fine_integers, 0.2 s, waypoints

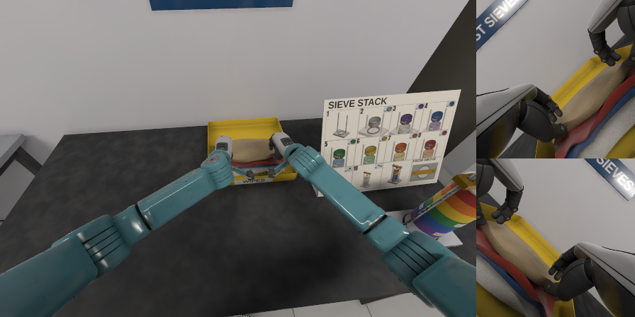R 657 -129 826, 41 8 -91, 89 17 42, 16, tips 15 31 124, 21 62 126, 4 62 125. L 638 41 827, 43 1 -90, -90 -3 -43, 16, tips 15 -31 125, 21 -62 125, 4 -62 125. Base. Head 0 48. Camera 150 0 1353, 67 0 -74, 0 -100 0
65658,-12876,82625,18044,21776,4810,1568,1498,3133,12429,2132,6245,12568,441,6157,12484,63825,4116,82692,-20081,19406,-4349,1613,1472,-3117,12457,2101,-6231,12545,388,-6229,12501,0,0,0,7,8393

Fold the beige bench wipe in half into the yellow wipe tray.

65659,-12880,82624,18044,21775,4809,1824,1502,2988,12457,2118,6428,12512,443,6328,12585,63824,4116,82692,-20081,19406,-4349,1846,1481,-2981,12462,2086,-6340,12536,388,-6328,12505,0,0,0,3,8393
